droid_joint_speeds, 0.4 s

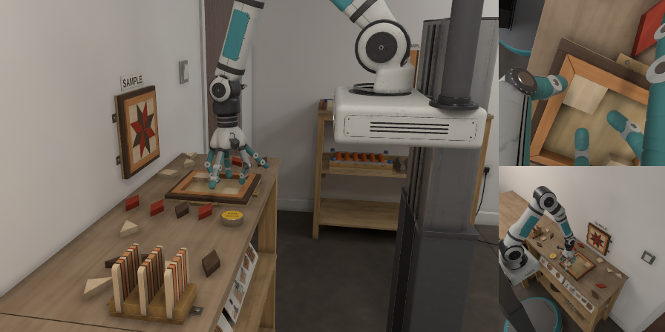R joints 10 37 126 4 22 17, 442 -62 65, -6 4 -100, 85 -52 -7, 62, tips 0 -39 146, 109 -35 133, 23 32 147, -23 31 146, -113 -36 129. Torso joints 844. Base. Camera 185 1080 465, 17 -94 -30, -98 -18 0

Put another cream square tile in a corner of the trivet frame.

[0.01, 0.00, 0.00, 0.00, 0.00, -0.01, 0.61, 0.000, 0.000, 0.000, 0.000, 0.000, 0.000, 0.000, 0.000, 0.000, 0.000, 0.000, 0.000, 0.000, 0.000, 0.000, 0.000, 0.000, 0.000, 0.000]
